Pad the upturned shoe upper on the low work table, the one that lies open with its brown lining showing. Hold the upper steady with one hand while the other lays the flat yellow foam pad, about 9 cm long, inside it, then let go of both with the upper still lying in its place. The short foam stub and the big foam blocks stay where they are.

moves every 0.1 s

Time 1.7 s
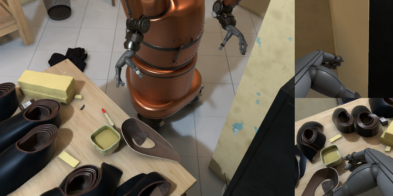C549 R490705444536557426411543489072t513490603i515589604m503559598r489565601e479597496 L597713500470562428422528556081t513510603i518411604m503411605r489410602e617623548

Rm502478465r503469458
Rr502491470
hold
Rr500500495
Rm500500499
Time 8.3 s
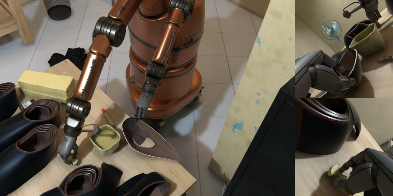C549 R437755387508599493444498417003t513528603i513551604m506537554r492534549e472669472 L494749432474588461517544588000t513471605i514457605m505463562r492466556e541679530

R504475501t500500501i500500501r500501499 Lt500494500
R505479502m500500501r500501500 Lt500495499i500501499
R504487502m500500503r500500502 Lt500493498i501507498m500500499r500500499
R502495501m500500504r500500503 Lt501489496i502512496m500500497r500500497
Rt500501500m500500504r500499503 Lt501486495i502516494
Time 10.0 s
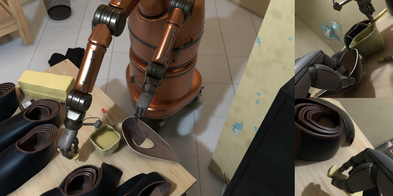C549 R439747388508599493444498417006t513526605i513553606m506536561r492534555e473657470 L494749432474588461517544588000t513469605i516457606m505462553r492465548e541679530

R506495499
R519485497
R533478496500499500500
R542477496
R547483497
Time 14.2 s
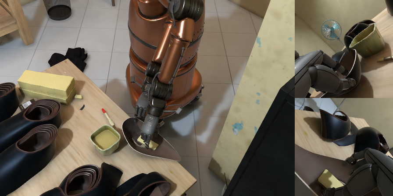C549 R512750406507599491447496415038t513504604i513573606m505536563r492534555e537644473 L494749432474588461517544588007t512475605i513449607m505463557r492466551e541679530

R490456492497500502500i500501500 L502495502t500522499i499476499m500501506r500501505
R488454488496500502500t500501500 L504490504t501513499i500486498r500500503
R484456483496500503500t500501500 L506483507t500505500m500500502
R483461481497500502500 L508478511r500500501
R482468479497500502500 L514468516
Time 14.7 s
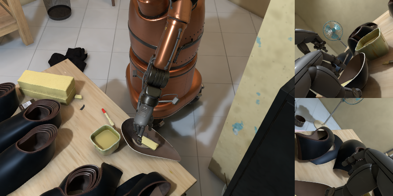C549 R504727398503599484448488415037t513505604i513573606m505536563r492534555e534629475 L497741436474588461517544588034t512493605i513429605m505464562r492466555e544665526

R482477481 L519462521
R491488488499500501500 L521464521501500500500
L519471518
R500500500 L512484511
hold
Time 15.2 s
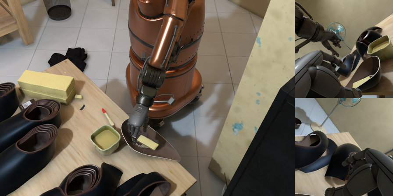C549 R500723394501599483448486416037t513505604i513573606m505536563r492534555e531627474 L506726445474588461517544588034t512492605i513429605m505463562r492466555e552640525

L500500501
hold
L500499500
hold
hold
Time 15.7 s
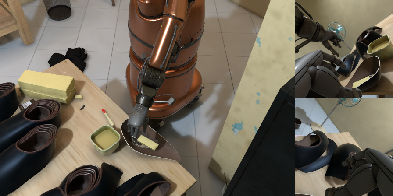C549 R500723394502599483448486416037t513505604i513573606m505536563r492534555e531628474 L506726444474588461517544588034t512492605i513429605m505463562r492466555e552640525

hold
hold
hold
hold
hold
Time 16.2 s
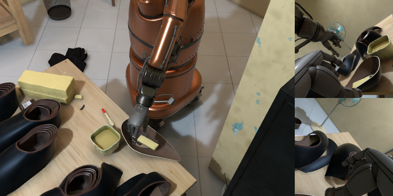C549 R500723394502599483448486416037t513505604i513573606m505536563r492534555e531628474 L506726444474588461517544588034t512492605i513429605m505463562r492466555e552640525

done
